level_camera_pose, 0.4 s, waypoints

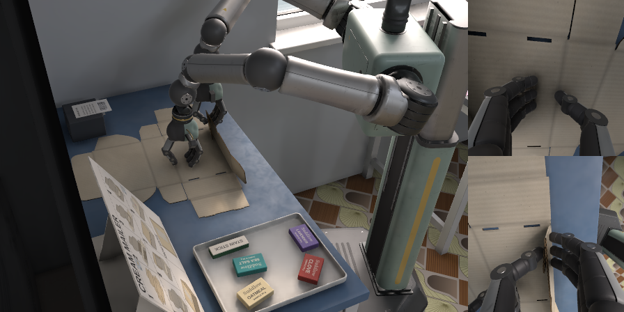R -69 963 1393, 1 100 1, 94 -1 34, 6, tips 0 -11 142, 23 13 146, 0 13 145, -23 13 145. L -143 999 1234, -6 100 -2, -94 -6 -34, 27, tips 0 23 145, 23 -21 147, 0 -22 147, -23 -22 147. Base. Camera 1820, 1 62 78, 100 -1 0
R483741598501600501594499534006t500500500i500500500m500500500r500500500 L464750558494600498406494466027t500500500i500500500m500500500r500500500 B500500500

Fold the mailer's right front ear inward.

R480734599501600501594499534022t500489501i500511500m500510500r500511500 L465753558494600498406494466030t500500501i500491502m500498501r500491501
